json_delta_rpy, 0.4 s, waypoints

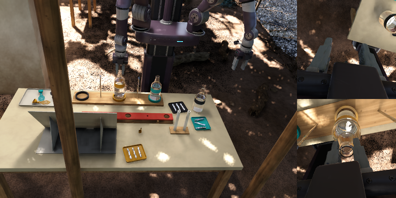R 277 -313 233, 0 0 -100, -2 -100 0, 27. L 324 435 335, -1 0 -100, 13 -99 0, 55. Base. Camera 1590 -309 1071, -77 12 -62, 7 99 10

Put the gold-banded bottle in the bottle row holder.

{"right": {"position": {"x": 1.8, "y": -0.9, "z": -28.4}, "rotation": {"roll": 0.0, "pitch": 0.1, "yaw": 0.4}, "grip": 0.00}, "left": {"position": {"x": 0.5, "y": -0.1, "z": -0.3}}}
